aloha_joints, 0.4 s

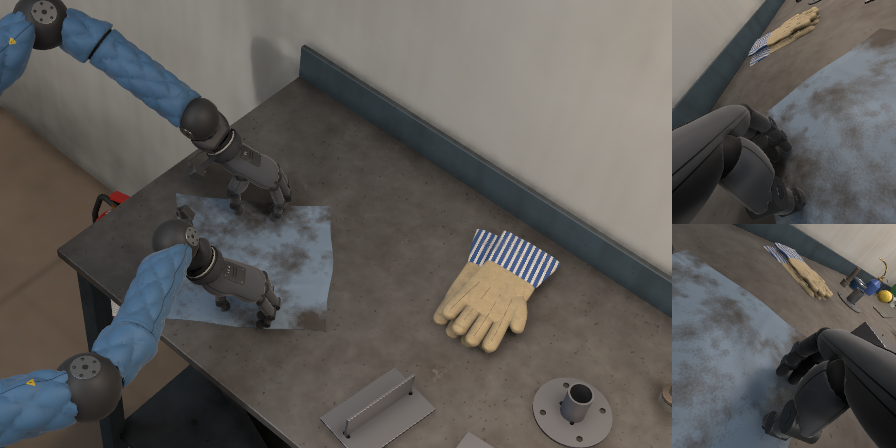R joints 96 -13 -96 60 -127 76 -93, 605 143 896, 1 6 -100, 99 -11 1, 44, tips 17 16 124, 26 76 125, 6 77 124, -15 77 121. L joints -54 129 39 90 88 -28 38, 634 357 896, 0 -5 -100, -99 11 -1, 44, tips 16 -16 123, 26 -77 125, 6 -76 124, -15 -77 121. Torso joints 291. Camera 544 -974 2427, 11 64 -76, 99 -8 8
[-0.937, 2.252, 0.680, 1.574, 1.530, -0.490, 0.657, 0.46, 0.016, -0.016, 0.123, 0.026, -0.077, 0.125, 0.006, -0.076, 0.124, -0.015, -0.077, 0.121, 1.671, -0.224, -1.669, 1.055, -2.215, 1.333, -1.623, 0.46, 0.017, 0.016, 0.124, 0.026, 0.076, 0.125, 0.006, 0.077, 0.124, -0.015, 0.077, 0.121, 0.291]

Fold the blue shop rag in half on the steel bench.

[-0.945, 2.253, 0.677, 1.573, 1.529, -0.487, 0.657, 0.31, 0.017, -0.023, 0.124, 0.026, -0.068, 0.125, 0.006, -0.070, 0.124, -0.015, -0.069, 0.121, 1.664, -0.225, -1.675, 1.050, -2.217, 1.329, -1.622, 0.31, 0.017, 0.023, 0.124, 0.025, 0.066, 0.125, 0.006, 0.069, 0.124, -0.015, 0.067, 0.121, 0.291]
